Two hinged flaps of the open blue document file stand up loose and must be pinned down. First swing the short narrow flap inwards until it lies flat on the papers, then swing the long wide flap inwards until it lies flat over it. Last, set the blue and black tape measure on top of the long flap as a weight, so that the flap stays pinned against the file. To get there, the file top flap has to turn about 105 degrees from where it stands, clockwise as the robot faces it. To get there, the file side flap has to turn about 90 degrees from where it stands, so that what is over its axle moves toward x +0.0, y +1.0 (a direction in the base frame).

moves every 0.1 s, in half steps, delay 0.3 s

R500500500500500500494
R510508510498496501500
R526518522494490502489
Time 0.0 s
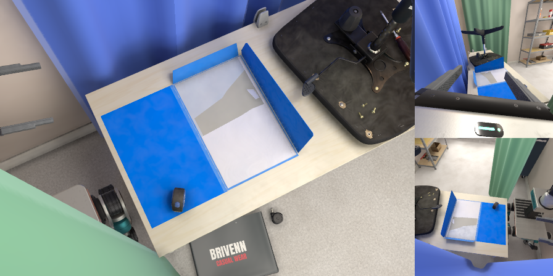C573 R406753355594517530525524406128e388683287

R550534542488482505500
R572548562484474506489
R588562575481468508500
R597568586479464509488
R601572588478462511500e551498486
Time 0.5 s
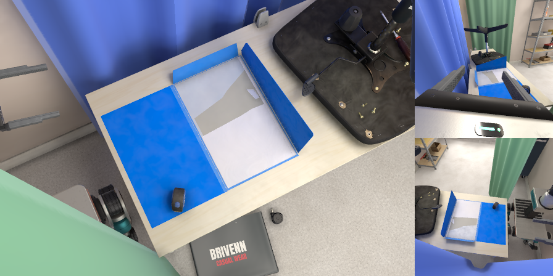C573 R412757360591520536532520407100e390683286

R602574589476460512489e556502490
R601576588475458510500e560504494
R601574588475458510489e563508497
R598574588475456510500e567514502
R601574588476456512488e573520507
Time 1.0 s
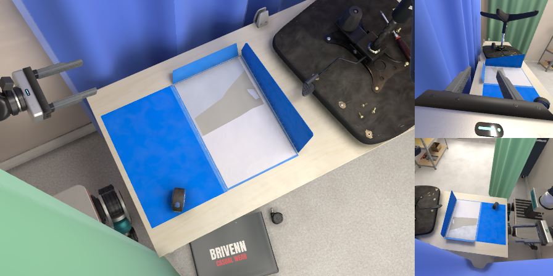C573 R432771376579532552552510415077e400683285

R600576586475456513500e578526513
R601574585475456513489e585534518
R601574585475458510500
R600574583475458510488
R600574583475458510500
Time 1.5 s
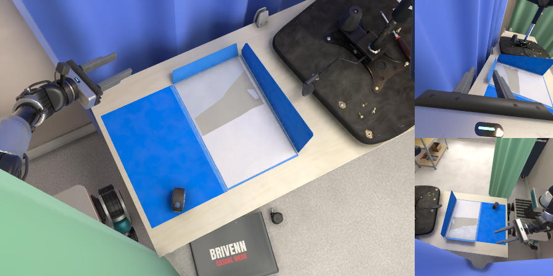C573 R451785393560547565573501432043e413687287

R602574582476458512489
R602574582476458512500
R603574581478458511489
R600572583478458511500
R600570583479458509492
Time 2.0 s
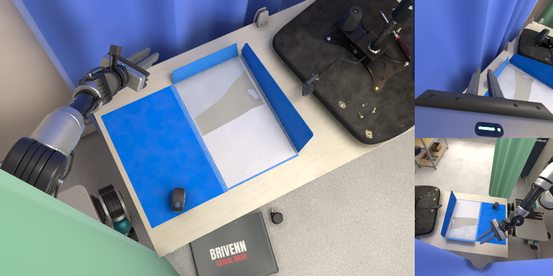C573 R470799409537562569589498454020e428698295

R592572577481462508500
R580578569482468507500
R559592553485476504500
R538606536491484502500e543634542
R521608519496490501500e536606522
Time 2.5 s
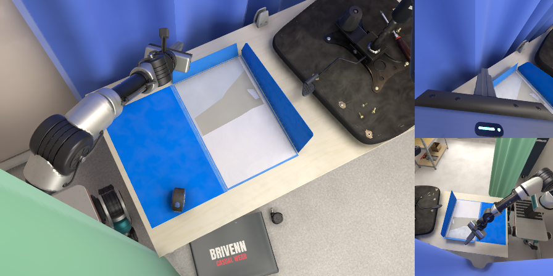C573 R489814424515574566598500478000e433721314

R513598503e532574507
R516572482e531538493
R522544458
R536522437
R540510423
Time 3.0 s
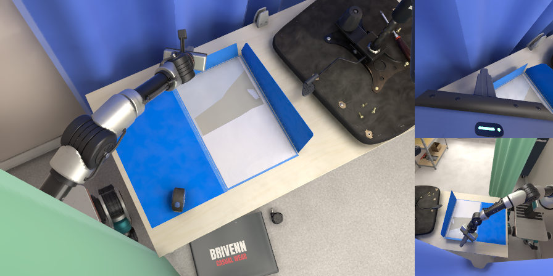C573 R494832428509577563599500486000e440741319

R544516415
R541530417
R535530432
R526538447
R516536466
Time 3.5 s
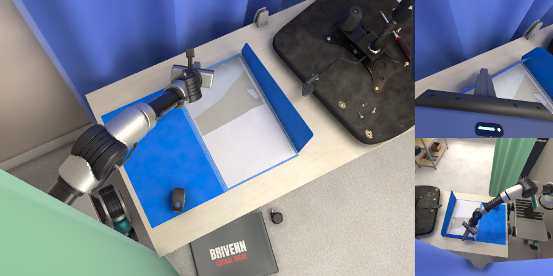C573 R502836414509576564599500486000e447736311

R509524482
R504512492
hold
hold
hold
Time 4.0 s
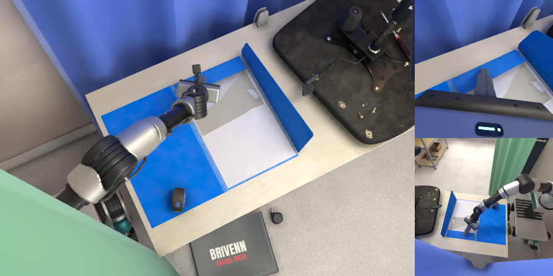C573 R505842407509577564599500486000e452737307

hold
hold
hold
R500502500
R500506500
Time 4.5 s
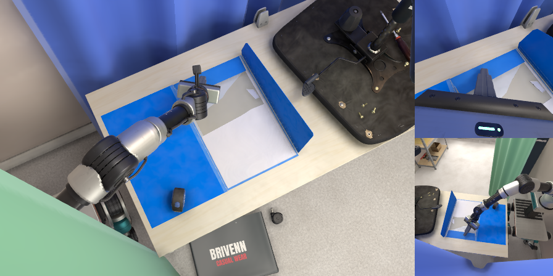C573 R505842407509577564599500486000e452737307

R500508500
R500508500
R500508500
R500508500
R500508500
R500508500
R500510500
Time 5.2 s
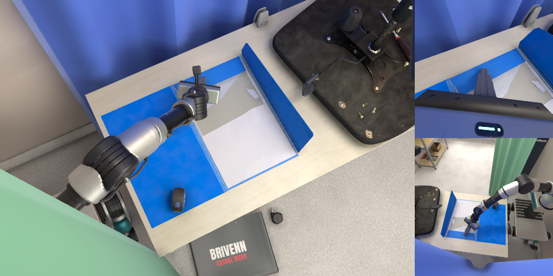C573 R505843407509577564599500486000e452738307

R500512500
R500500500
hold
hold
hold
hold
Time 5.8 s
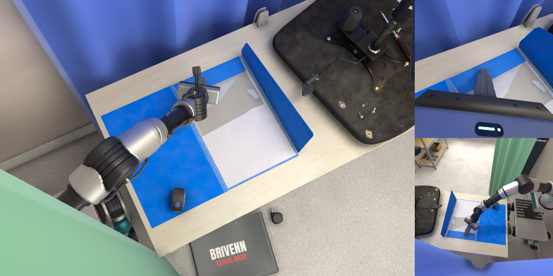C573 R505844407509576564599500486000e452738307

hold
R512476495502506499500
R524448488502512499500
R549414478505520496500
R570398465506526495500
R593400452508534494500
R612410441509538495500
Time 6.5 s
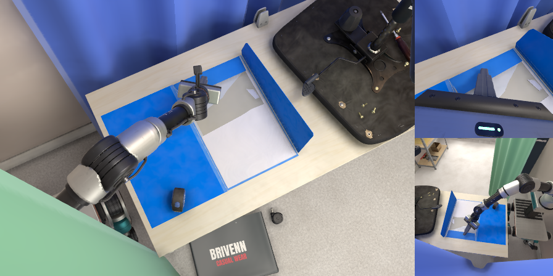C573 R508838406513576564598499481000e451734306

R623424435509540495500
R632432430511542494500
R633436429511542494500
R635436428509544492500
R635436428509544492500e505494488
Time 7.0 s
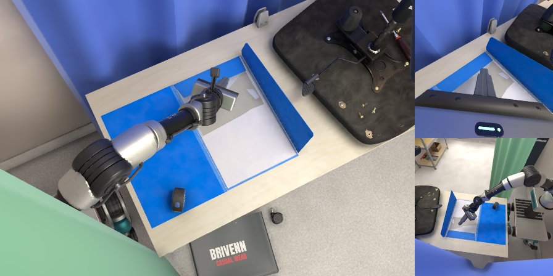C573 R528821395531572563591498458000e450724300

R633436429509544492500e505502496
R633436426511544491500e504508502
R633438426511542491500e502518512
R629438427509542492500e502528519
R626442430509540492500e506540523
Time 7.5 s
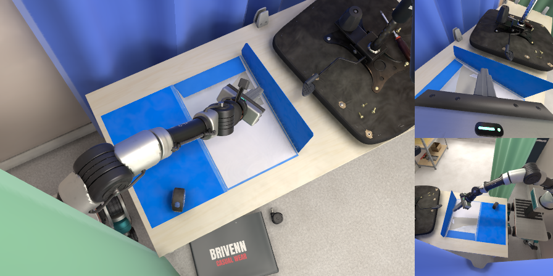C573 R554808381551566555575498434000e451723298

R612458444508534494500
R599482460506528495500
R583516484505518496500
R572546503503512497500
R560562513
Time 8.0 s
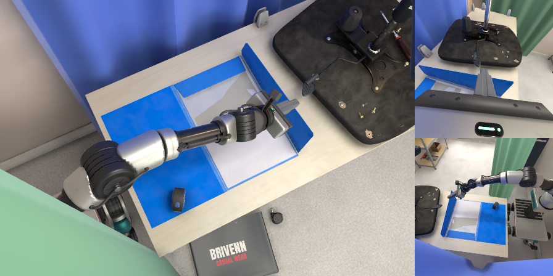C573 R577799368566561545556500417000e453732302

R545566517
R518550509
R492534496
R462514482502502499500
R439506470500504500500
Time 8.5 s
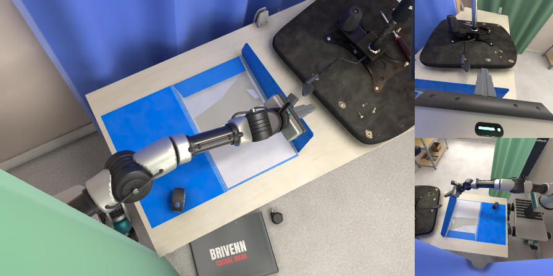C573 R589809369569560541552500414000e461755301

R418506461497506503500
R406512456495510507500
R395524452495512509500
R393536449495516512500
R396552446493518514500
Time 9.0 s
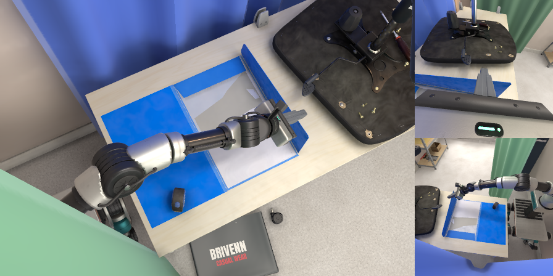C573 R578810363570559540549500413000e454735303

R401568447490520516500
R412584450491522518500
R423592454493524516500
R440594462494522515500
R455592470495518512500
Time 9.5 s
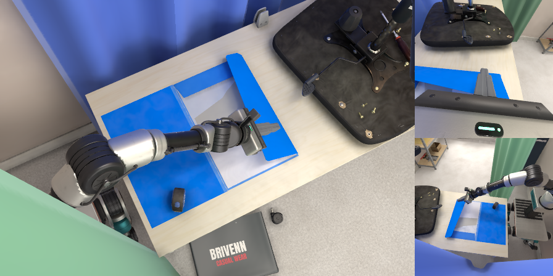C573 R559820355568567529539500408000e445722304

R472584482496512508500
R484568490
R492546494
R497526497498502501500
hold
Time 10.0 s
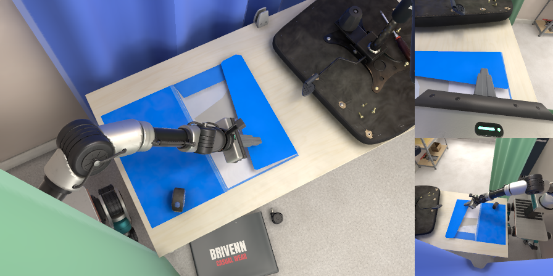C573 R550837349566573520529500404000e441728312

R498504501
hold
hold
R485484489501502502510
R467462476501506502520
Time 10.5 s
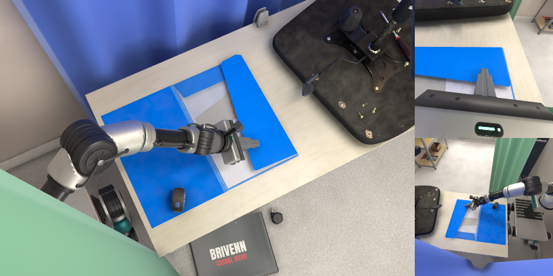C573 R550840349566573519528500404000e441730313

R444436458500512500500
R424422446500516500514
R407422431498518501500e405406495
R397430422500520500516e402406488
R387446414498522501500e408412480
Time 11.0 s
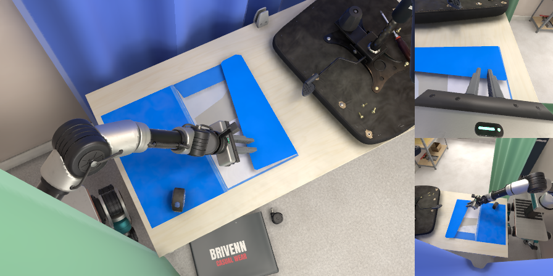C573 R543833345566573516524500403034e435720311

R382462411500522500515e419420471
R378480409498522501500e431428464
R375496406498522501516e443438462
R375506406498522501500e450448461
R374510407498522501515e452454464
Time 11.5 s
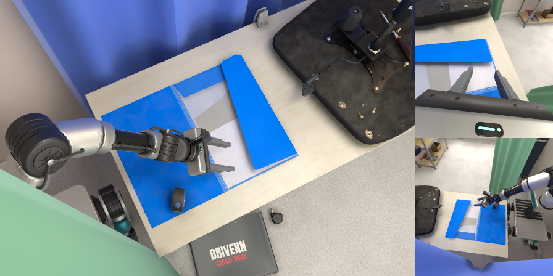C573 R522822329568573508511501401065e420703306

R377510407498520501500e455460467
R379510410498520501508
R393508420500518500500
R412508435500516500500
R442506457
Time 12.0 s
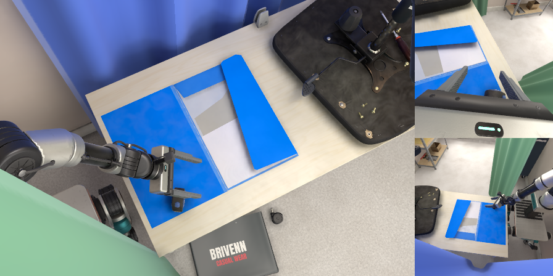C573 R498823312568573498497500400104e411693298

R470504476
hold
hold
hold
hold
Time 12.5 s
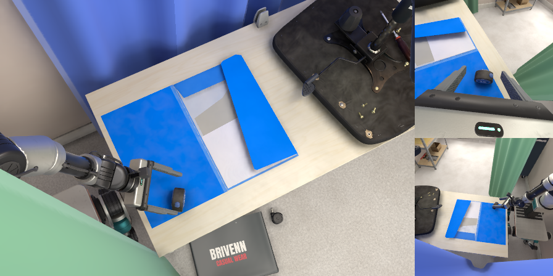C573 R486824304568573494491501400104e407690296

R502524499500500500497
R505550496500500500493
R511578494
R515590493500500500493
R519586495
R519572498500498500500
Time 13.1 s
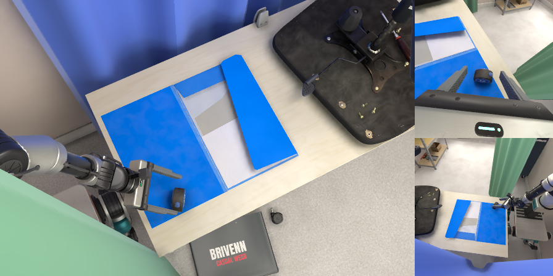C573 R487828303568573494490500400097e411694300

R514546499
hold
hold
R500502500500500500460
R500502500500500500460
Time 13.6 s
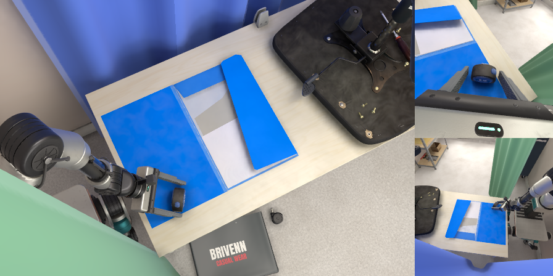C573 R490842303568573494491500400090e421705307

R500500500500500500460
R500500500500500500490
R501498502500500500490
R507482505500500500490
R510462510
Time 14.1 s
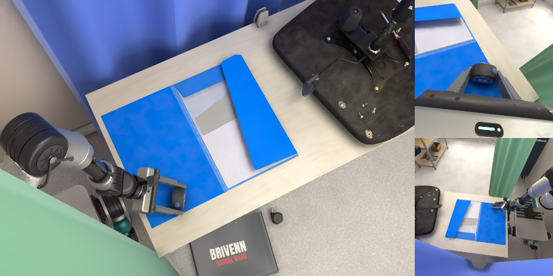C573 R490842302568573494491500400072e421705308

R517436514
R518424516
R514438514
R508462509
hold
hold
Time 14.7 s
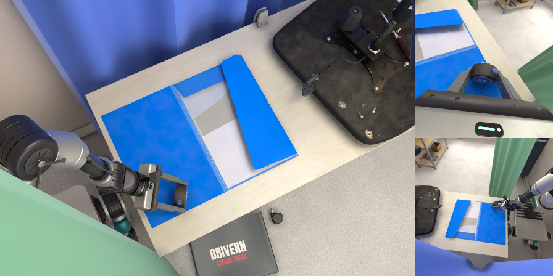C573 R493834305568573494491500400072e415698303

hold
hold
R522498521498496501500
R547496541500490503500
R577496571498484504500
R597496589499480506500
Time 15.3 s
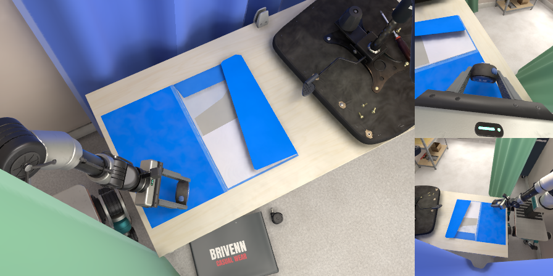C573 R493830305568573494491500400072e414697302

R608494600499476506500
R613494606499476506500
R615492608499474506500
R614492610499474506500
R614492610498474504500
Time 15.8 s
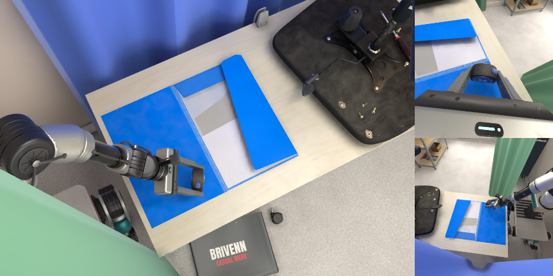C573 R509830319565576500502499400072e418703307

R614492613498474504500e521606566
R614492613498474504500e541606549
R613492609498476504500e563602529
R606498597499478506500
R593506587500482503500
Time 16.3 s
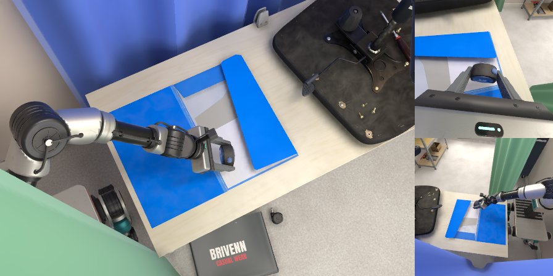C573 R531830340561579510518498402072e420722321

R577526568500488503500
R560544554500492500500
R541554537
R525552521
R512536511
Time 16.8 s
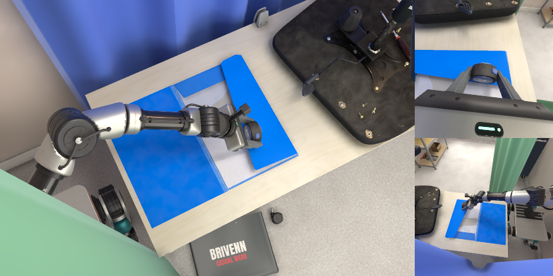C573 R550831357557581516531498405072e433741323

hold
hold
hold
hold
R500502500500500500532
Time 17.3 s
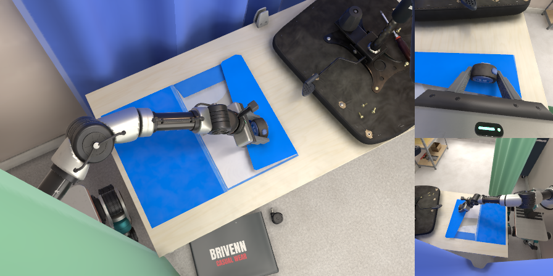C573 R554839361557581517532498405072e437748323

hold
hold
hold
hold
hold
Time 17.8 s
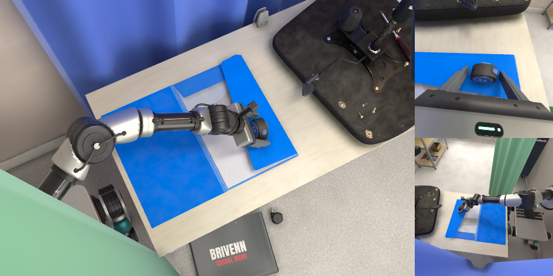C573 R554839361557580518532498405104e437748323

R493490498
R482470494
R468442490
R454416486502502499500
R446396482503502497500
R443382482503502495500
R446384482505504493500
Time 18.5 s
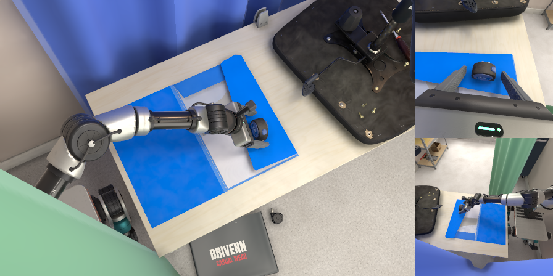C573 R551833360557580518532498405104e433741324

R453396484505504493500
R466422487503504495500
R481454492
hold
R497494500
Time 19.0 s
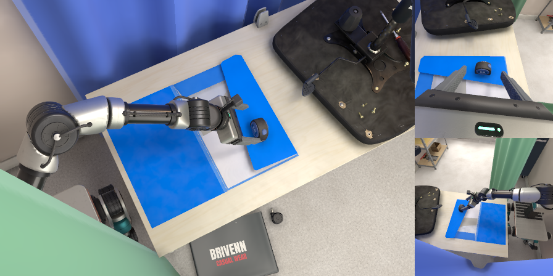C573 R541812357561577519530500405104e419723322

hold
hold
hold
R500500500
hold
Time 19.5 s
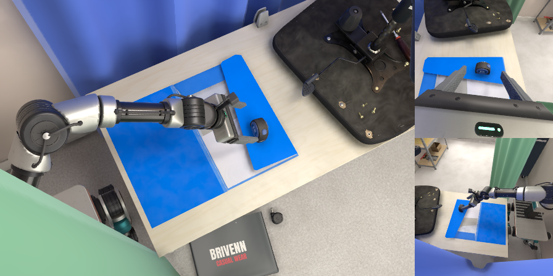C573 R540809357561577519529500404104e418721322

hold
hold
hold
hold
hold
